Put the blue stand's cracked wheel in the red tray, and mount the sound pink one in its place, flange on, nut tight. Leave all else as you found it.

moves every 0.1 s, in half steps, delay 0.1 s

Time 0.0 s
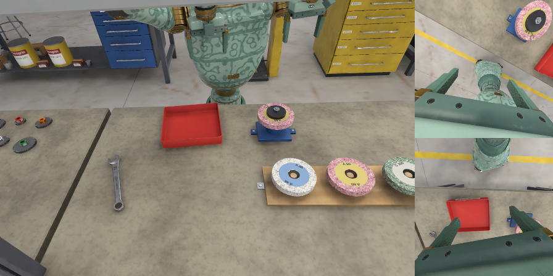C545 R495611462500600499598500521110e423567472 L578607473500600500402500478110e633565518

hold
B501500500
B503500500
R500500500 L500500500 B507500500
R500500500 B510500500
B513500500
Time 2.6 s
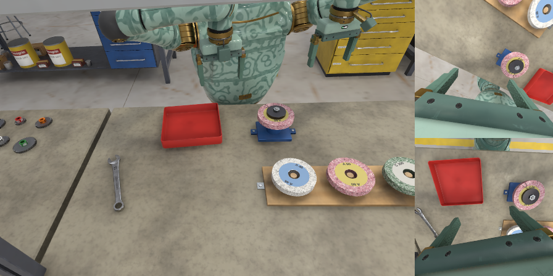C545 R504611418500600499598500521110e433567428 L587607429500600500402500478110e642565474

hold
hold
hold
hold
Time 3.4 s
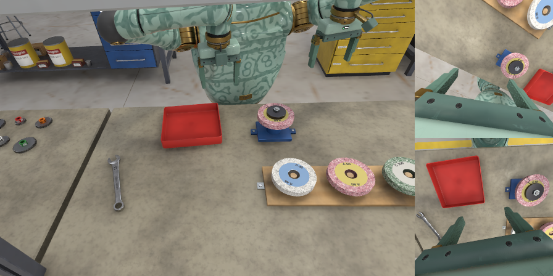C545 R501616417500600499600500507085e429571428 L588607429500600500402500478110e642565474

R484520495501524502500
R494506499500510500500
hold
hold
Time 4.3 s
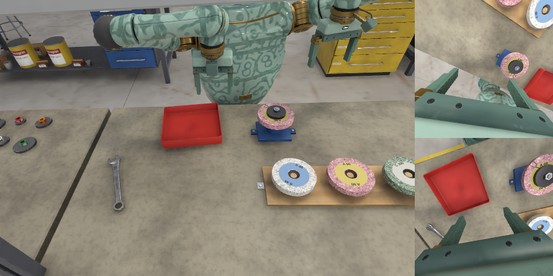C545 R498620415500600500600500492085e427573429 L587607429500600500402500482110e642565473

L495506496500528497500e494500492
L491508494500536497500
L489510495502546499500
L488512494502554499500e491510481
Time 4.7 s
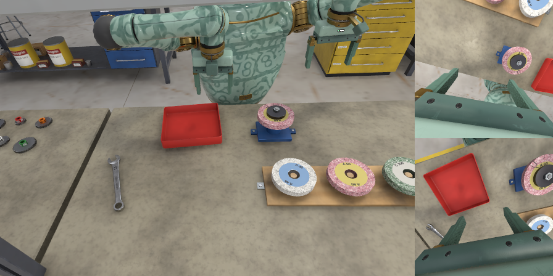C545 R498620415500600500600500492085e428573429 L586609428502600501400502508110e641566470

L487514492500562497500e487508479
L484514492502568496500e486508478
L481516491503574498500e486514473
L479518491503580498500e486516473
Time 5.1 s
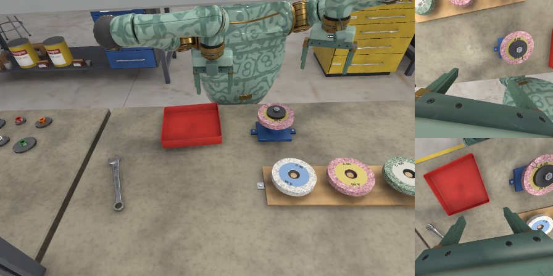C545 R498620415500600500600500492085e428573429 L582612426504600501416503554110e639569466

L479520491503584498500e484518472
L476520491503590498500e484520472
L474522492506594498500e483518473
L472524493506598498500e480524470
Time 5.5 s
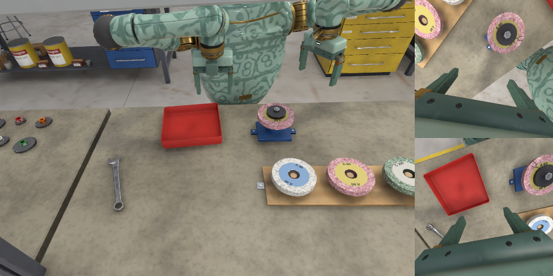C545 R498620415500600500600500492085e428573429 L578617424506600501465501594110e635572460

L471522491507598500500e480526470
L470522492506600501500e482528471
L470524492506602501500e479530471
L466524495506602501500e480530473
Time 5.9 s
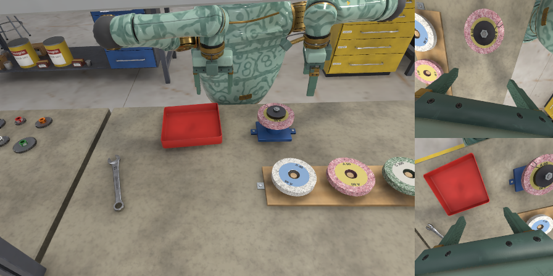C545 R498620415500600500600500492085e428573429 L572621422507600501528497596110e632577455

L466522495506600501500e481526477
L468522496506598501500e481530477
L469522498504596502500e482532479
L469520498505592504500e480530480
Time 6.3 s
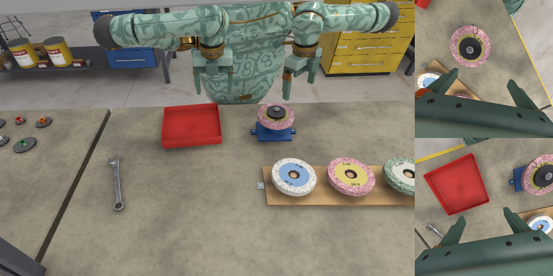C545 R498620415500600500600500492085e428573429 L565626421507600500584494553110e627583450

L469518498505590504500e481532481
L470518500505586504500e480528483
L471516501502580503500e481528484
L473514500501572504500e486526488
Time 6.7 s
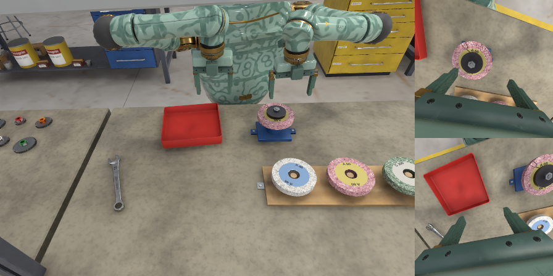C545 R498620415500600500600500492085e428573429 L558630420504600500599496485110e622590445

L476514501501566504500e485524489
L477512502502560503500e486522491
L480510503502554503500e486520491
L484508502500544503500e490518493
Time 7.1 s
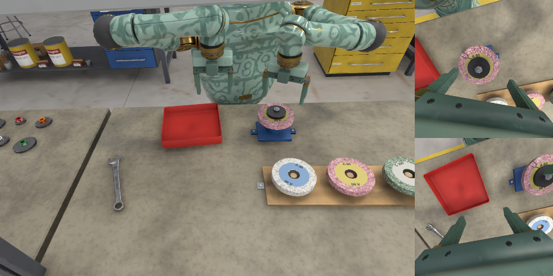C545 R498620415500600500600500492085e428573429 L553633421502600501583499444110e619595443

L487506502500536503500e491516494
L490504503500528503500e492512496
L492502503500520500500e496506498
L497500502500510500500
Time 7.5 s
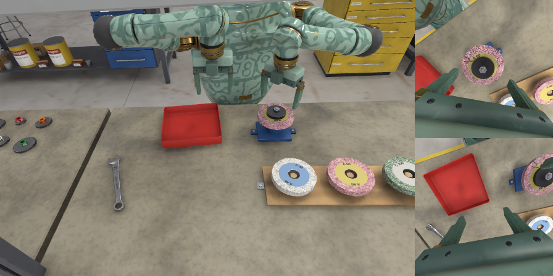C545 R498620415500600500600500492085e428573429 L551634421500600500570500428110e618597442

L498500501
hold
hold
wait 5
L500502503500514500460
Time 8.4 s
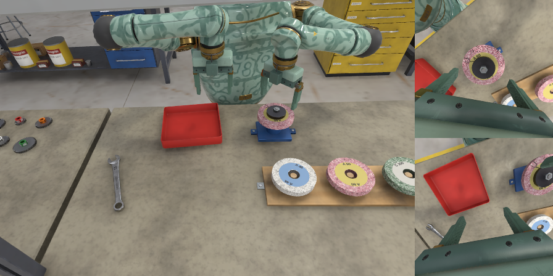C545 R498620415500600500600500492085e428573429 L551634421500600500568500426110e617598442

L500506503500528500460
L501508502500536500460
L501508502500538500466
L500510503500540500500
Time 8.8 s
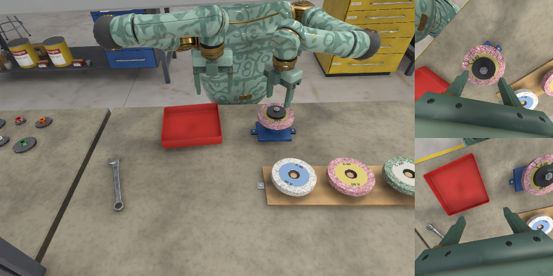C545 R498620415500600500600500492085e427573429 L551636421500600500552500415050e617602441

L500510503500540500500e500510500
L501510502500538500500e500508500
L501508502500538500500e500514500
L500510503500538500500e500510500
